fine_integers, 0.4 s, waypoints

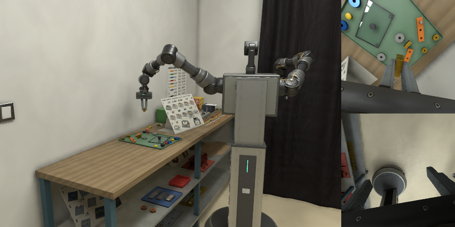R 568 -273 257, 0 0 -100, 0 -100 0, 110. L -1 731 229, 0 0 -100, -15 99 0, 14. Base. Camera -1923 116 612, 96 21 -20, 21 -98 0
56794,-27334,25678,31407,0,1,11000,-100,73148,22891,2282,-31297,-2,1381,0,0,0

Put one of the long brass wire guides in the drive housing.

56845,-27345,25653,31415,4,-14,11000,4358,72848,31392,4675,-31054,5,0,1,-2,0
